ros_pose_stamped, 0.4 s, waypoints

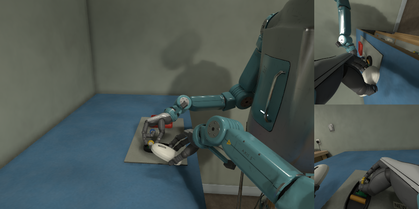R 484 -45 34, 2 77 -64, 99 8 12, 10, tips 15 29 124, 15 64 125, 6 43 72. L 391 68 61, 69 1 -72, -6 100 -5, 51, tips 16 -13 124, 23 -78 125, 6 -80 125. Base. Camera 344 635 432, 16 -93 -33, -99 -17 0
right_pose: {position: {x: 0.4835, y: -0.0455, z: 0.0336}, orientation: {x: -0.597, y: -0.681, z: -0.325, w: 0.273}}
right_gripper: {position: 0.0098}
right_thumb: {thumb_x: 0.0154, thumb_y: 0.0292, thumb_z: 0.1240}
right_index: {index_x: 0.0154, index_y: 0.0644, index_z: 0.1250}
right_middle: {middle_x: 0.0059, middle_y: 0.0435, middle_z: 0.0725}
left_pose: {position: {x: 0.3911, y: 0.0683, z: 0.0611}, orientation: {x: -0.037, y: 0.928, z: -0.009, w: 0.371}}
left_gripper: {position: 0.0508}
left_thumb: {thumb_x: 0.0157, thumb_y: -0.0132, thumb_z: 0.1244}
left_index: {index_x: 0.0231, index_y: -0.0783, index_z: 0.1253}
left_middle: {middle_x: 0.0056, middle_y: -0.0797, middle_z: 0.1252}
base: {forward: 0.0000, left: 0.0000, turn_left: 0.000}

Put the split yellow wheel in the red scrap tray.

right_pose: {position: {x: 0.4814, y: -0.0450, z: 0.0418}, orientation: {x: -0.595, y: -0.682, z: -0.328, w: 0.271}}
right_gripper: {position: 0.0000}
right_thumb: {thumb_x: 0.0162, thumb_y: 0.0399, thumb_z: 0.1214}
right_index: {index_x: 0.0165, index_y: 0.0550, index_z: 0.1227}
right_middle: {middle_x: 0.0060, middle_y: 0.0436, middle_z: 0.0680}
left_pose: {position: {x: 0.3917, y: 0.0692, z: 0.0610}, orientation: {x: -0.037, y: 0.928, z: -0.009, w: 0.371}}
left_gripper: {position: 0.0357}
left_thumb: {thumb_x: 0.0155, thumb_y: -0.0282, thumb_z: 0.1224}
left_index: {index_x: 0.0224, index_y: -0.0712, index_z: 0.1243}
left_middle: {middle_x: 0.0062, middle_y: -0.0708, middle_z: 0.1238}
base: {forward: -0.0001, left: 0.0003, turn_left: 0.000}
